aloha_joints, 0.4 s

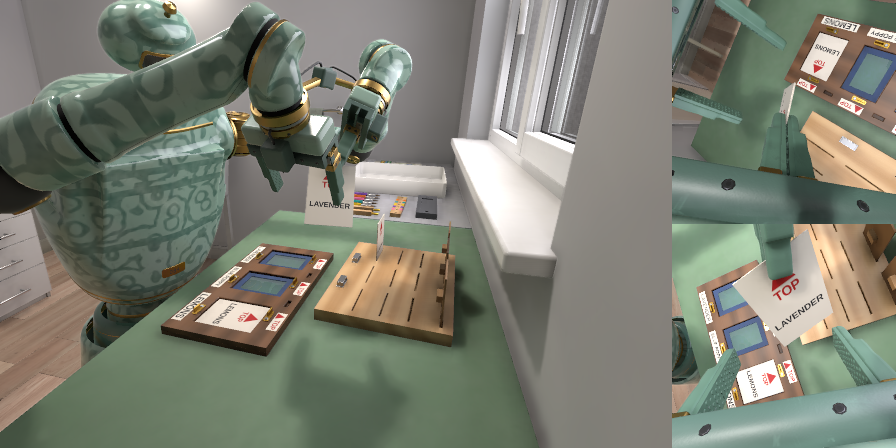R joints 114 21 -68 74 151 -113 -3, 583 -22 237, -16 53 -84, 98 19 -7, 92. L joints 104 27 -50 85 142 -114 -50, 580 56 255, -4 -64 -77, -51 68 -54, 0. Torso joints 143. Base. Camera 926 -443 377, -53 78 -34, 82 57 2
[1.807, 0.466, -0.881, 1.491, 2.487, -1.991, -0.878, 0.00, 1.987, 0.361, -1.183, 1.294, 2.631, -1.968, -0.052, 0.84, 0.143, 0.000, 0.000, 0.000]

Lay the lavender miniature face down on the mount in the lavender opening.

[1.789, 0.437, -0.832, 1.459, 2.564, -2.065, -1.065, 0.00, 1.997, 0.282, -1.119, 1.118, 2.724, -2.081, -0.246, 0.84, 0.143, 0.000, 0.000, 0.000]
